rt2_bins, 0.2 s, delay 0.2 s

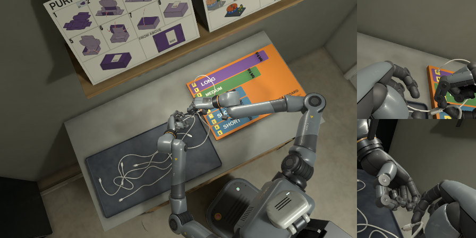R 599 -188 136, 21 46 -87, 86 35 39, 0, tips 17 36 108, 24 51 109, 6 44 67, -13 41 60. L 610 -146 132, -36 -74 -56, -93 25 27, 9, tips 17 -28 107, 26 -64 109, 6 -43 75, -13 -40 67. Base. Camera 325 154 1508, 22 -19 -96, -78 -62 -5

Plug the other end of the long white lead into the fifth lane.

0 128 128 128 128 128 128 255 128 128 128 128 128 128 128 128 128 128 128 128 126 123 126 130 137 115 231 128 128 128 128 128 128 128 128 128 128 128 128 128 128 128
